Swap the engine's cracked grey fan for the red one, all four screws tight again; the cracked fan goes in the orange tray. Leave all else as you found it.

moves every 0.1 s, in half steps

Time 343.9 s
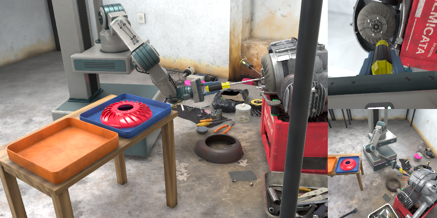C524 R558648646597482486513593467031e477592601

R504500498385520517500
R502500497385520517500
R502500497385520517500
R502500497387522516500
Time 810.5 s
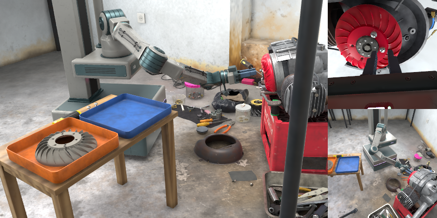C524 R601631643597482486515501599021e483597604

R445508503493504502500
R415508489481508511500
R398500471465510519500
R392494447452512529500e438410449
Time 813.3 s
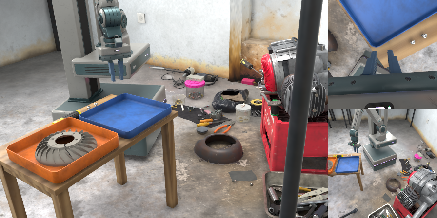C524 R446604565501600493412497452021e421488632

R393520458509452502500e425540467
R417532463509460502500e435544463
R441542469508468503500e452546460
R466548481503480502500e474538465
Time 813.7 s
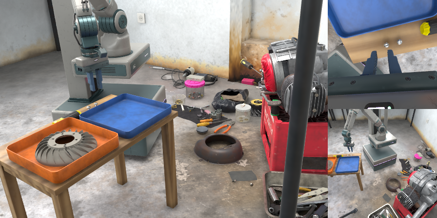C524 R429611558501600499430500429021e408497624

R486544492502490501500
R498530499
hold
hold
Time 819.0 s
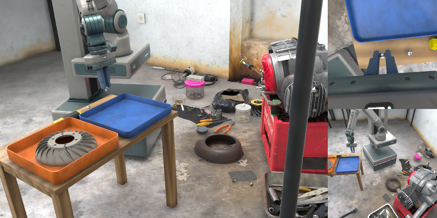C524 R442609562513598487439497421012e409493629

R631488546465480467500
R635494544462478468500
R639498540459474468500
R640500538459470468500
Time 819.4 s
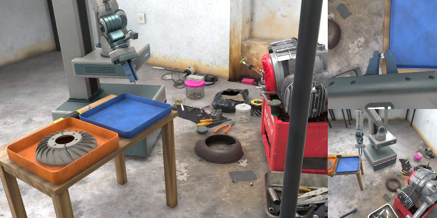C524 R468607571536586465450486414012e412488635

R641504536459466468500
R641506536456462468500
R642508539455460470500
R638512544455456470500
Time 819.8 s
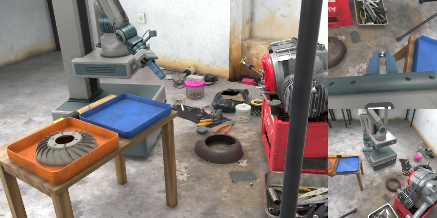C524 R496608578562564455469468410012e421492626

R636518550455454473500
R631522556455454473500
R628526564454456474500
R620528568454460474500
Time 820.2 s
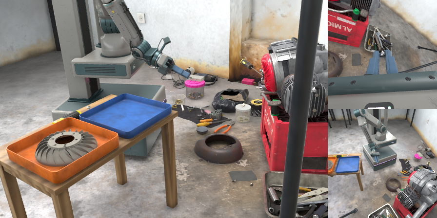C524 R522613590584538462488444418012e432508608

R615530574453464476500e583618423
R610532580454468477500e591620439
R606532582455472480500e602616457
R605530584455476480500e611608477
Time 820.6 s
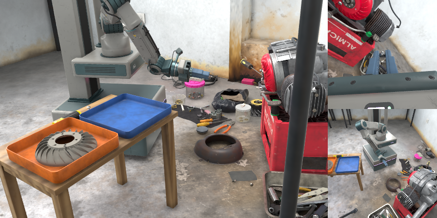C524 R541619604594517472494425435012e451531595

R603528583454482482500e619602496
R604530581455486483500e621594513
R608526576454490484500e616588527
R609522572454494484500
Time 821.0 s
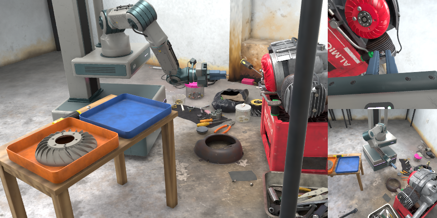C524 R565625622598495480489407465012e475550597

R607516561458496485500
R603510547461496488500
R594502525472498491500
R582494508481498492500e544518532
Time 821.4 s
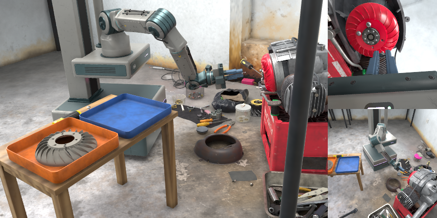C524 R585626631597483485481403488012e493561607

R566490496e525508520
R549492492497500500500e514502511
R528494494
hold
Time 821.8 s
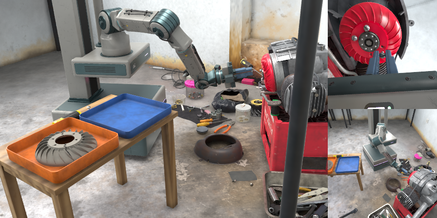C524 R594625630597482486480402490012e497562610

hold
hold
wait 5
R515498497
R529496495
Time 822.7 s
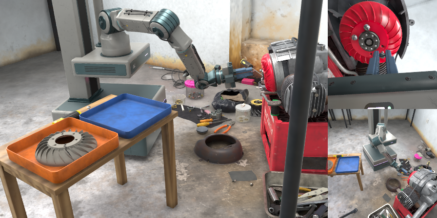C524 R594625630597482486480402490012e497562610

R534494496
R525496497
R517496498
R510498497
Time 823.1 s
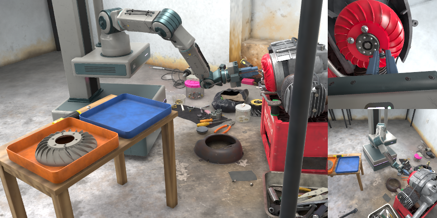C524 R600624629597482486480402490012e499562612

hold
R502500501
hold
hold
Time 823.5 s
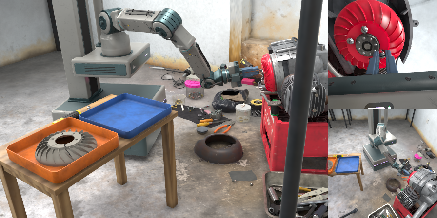C524 R601624629597482486480402490012e499562612

hold
R501500498
R504498498
R506498499
R507498501
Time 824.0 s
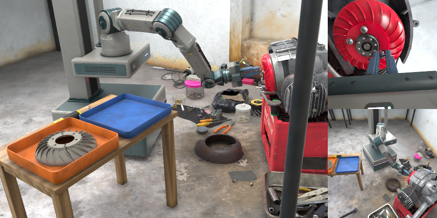C524 R601624629597482486480402490012e500562612

R508498499
R508498499
R506498499
R506498499
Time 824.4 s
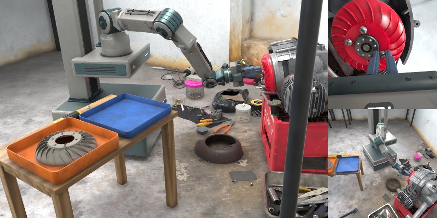C524 R603624628597482486480402490012e500562613

R506498499
R500500500
hold
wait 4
R502498501548490494500
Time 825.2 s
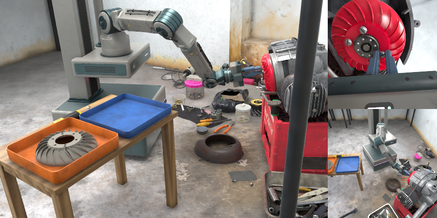C524 R603624628597482486480402490012e500562613

R503498502595482485500
R503498502623478482500
R502496501623476482500e448564460
R503496500625476483500
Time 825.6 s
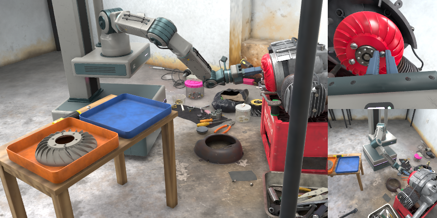C524 R603624628597482486477438425012e492571606

R503496500625476483500
R501496498623478482500e447572477
R501496498624478480500
R501496498624478480500
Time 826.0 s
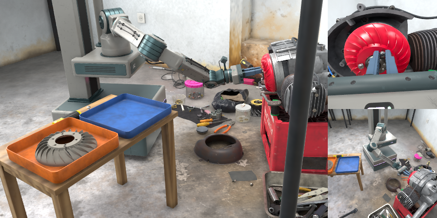C524 R603624628597482486490520403012e481585600

R502496497623476482500
R502498497623476482500e470552499
R502498497625478483500e489526501
R502498497625478483500e502504501
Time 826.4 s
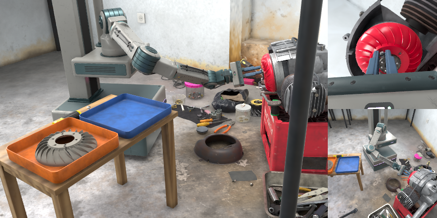C524 R603624629597482486510587452012e475595600

R502500497625478483500e504498501
R502500497625476483500e502502501
R502502497625476483500e504496501
R501502496625478483500e504494501
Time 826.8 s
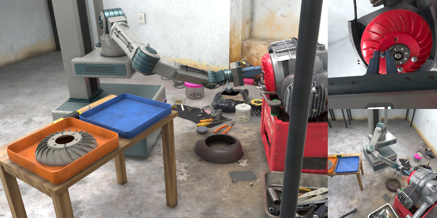C524 R603624629597481487522590538012e475595600

R501504496626478484500e504498501
R501504496626478484500e504496501
R501504496621478485500e504498501
R501504496604482487500e502500501
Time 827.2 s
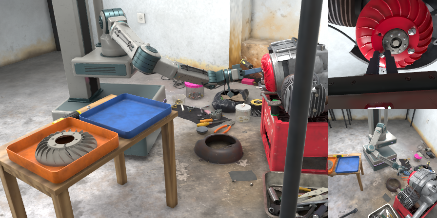C524 R603624628597481487518526595012e476595600

R502506497580486491500
R501506496546492496500
hold
hold
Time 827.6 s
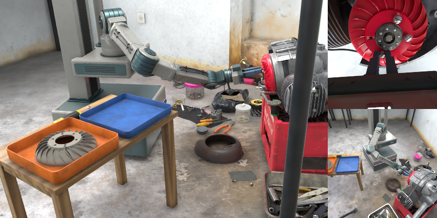C524 R603624628597481487511488599012e474597600

hold
R498506496
R495506496
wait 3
R497504500451512508510
R498502503403520514509
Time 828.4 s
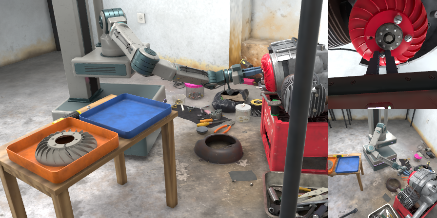C524 R603624628597481487511490599012e475596600

R498502503377524518500
R499500502374524519500
R500500500374524519500
R500500500375524517500
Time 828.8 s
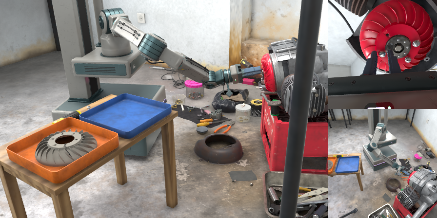C524 R602624628597482486523575562021e484581601

R500500503375524517500
R500500503377524518500
R500498503377524518500
R498500499375524517500
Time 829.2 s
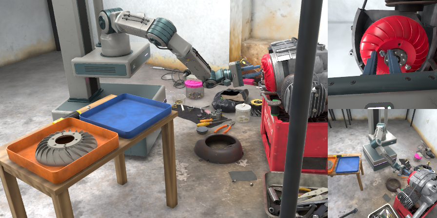C524 R602624629597482487515597479021e495568608

R500500500375524517500
R501500498375524517500
R502500501377524518500
R500500500377524518500
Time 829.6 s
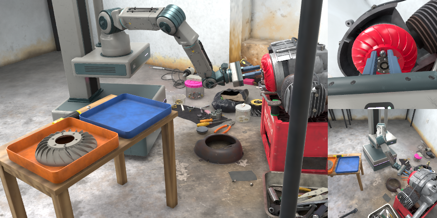C524 R602624629597481487497546411021e505558618

R500500500377524518500
R500500500375524517500
R500500500375524517500
R500498500375524517500
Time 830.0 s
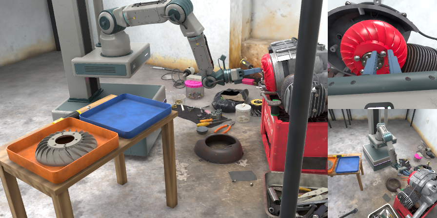C524 R602623629597481487481461410021e514551631

R501500498377524518500
R503500500380524518500
R503500500398520514500
R502500501420516511500e518498545
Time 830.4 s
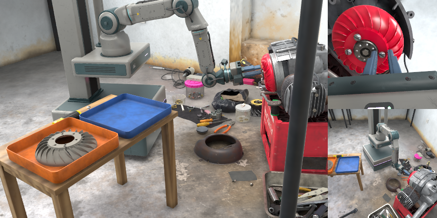C524 R603623629597482487478407470021e521549646

R500500500455510506500
R500500500483504502500
hold
hold
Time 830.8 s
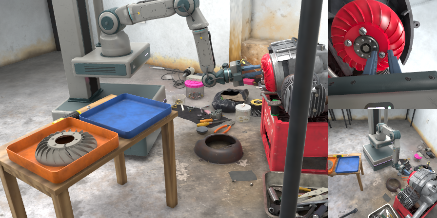C524 R603623629597481486480402490021e522549649

hold
R500502500548492494488
R500502500595484488500
R501500498622478483500
